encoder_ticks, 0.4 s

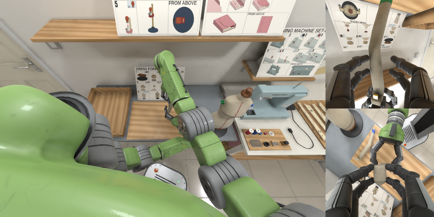R joints -43 39 43 19 116 140 13, 516 152 1084, 2 -20 -98, -89 43 -11, 23, tips 18 -20 146, 18 20 146, -18 20 146, -18 -19 146. L joints -42 -5 22 58 -54 -109 51, 511 151 979, 67 74 -1, -74 67 0, 48, tips 18 32 146, 18 -32 146, -18 -32 147, -18 32 146. Torso joints 833. Base. Camera 98 31 1664, 48 21 -85, 40 -92 0
1560,2497,2541,2267,3371,3641,2194,23,18,-20,146,18,20,146,-18,20,146,-18,-19,146,1568,1986,2299,2704,1430,803,2625,48,18,32,146,18,-32,146,-18,-32,147,-18,32,146,833,0,0,2048

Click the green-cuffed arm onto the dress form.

1638,2123,2877,2450,3406,3629,1983,8,18,5,134,18,-16,127,-18,-16,127,-18,16,128,1556,1814,2430,2896,1576,845,2341,55,18,35,146,18,-35,146,-18,-35,147,-18,36,146,833,0,0,2048
